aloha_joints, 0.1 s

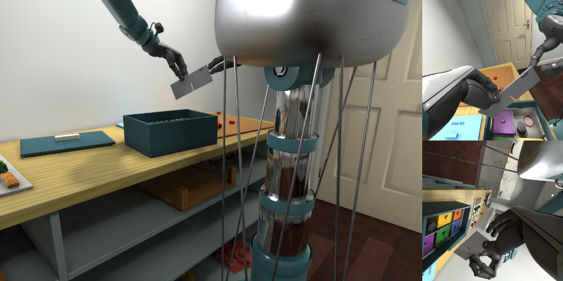R joints 67 37 -124 116 -66 -25 55, 321 14 1058, 73 50 -47, -51 85 11, 20, tips 15 29 124, 24 64 126, 7 64 126. L joints 68 33 -101 73 136 -39 -49, 431 74 1028, -36 -30 -88, -47 88 -10, 0, tips 15 -41 123, 24 -53 125, 7 -53 124. Torso joints 526. Base. Camera -415 565 1068, 78 -57 -27, -59 -81 2
[1.185, 0.575, -1.756, 1.268, 2.374, -0.688, -0.854, 0.00, 0.015, -0.041, 0.123, 0.024, -0.053, 0.125, 0.007, -0.053, 0.124, 1.172, 0.642, -2.170, 2.032, -1.151, -0.445, 0.957, 0.20, 0.015, 0.029, 0.124, 0.024, 0.064, 0.126, 0.007, 0.064, 0.126, 0.526, 0.000, 0.000, 0.000]

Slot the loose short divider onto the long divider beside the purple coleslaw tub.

[1.187, 0.583, -1.759, 1.291, 2.342, -0.671, -0.882, 0.00, 0.024, -0.087, 0.090, 0.017, -0.027, 0.110, 0.004, -0.029, 0.108, 1.079, 0.759, -2.066, 1.989, -1.487, -0.381, 1.346, 0.47, 0.015, 0.015, 0.124, 0.024, 0.078, 0.126, 0.007, 0.078, 0.126, 0.525, 0.000, 0.000, 0.000]
